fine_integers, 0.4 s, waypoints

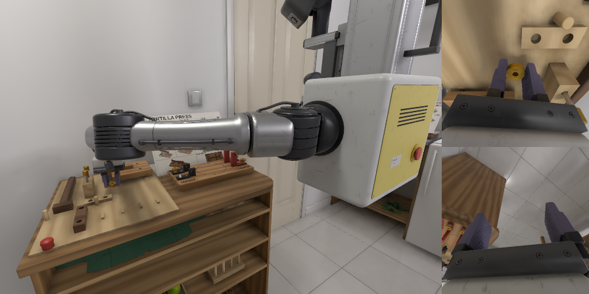R 401 -329 249, 0 0 -100, -72 -69 1, 86. L 547 594 55, 0 1 -100, 19 98 1, 27. Base. Camera -252 589 367, 83 -49 -26, -51 -86 -2
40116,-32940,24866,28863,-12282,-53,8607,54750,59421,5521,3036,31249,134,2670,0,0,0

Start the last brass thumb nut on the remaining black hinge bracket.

42335,-22620,21327,31234,-3448,-87,3457,52369,50713,7473,-6021,30857,16,0,1,-1,-3
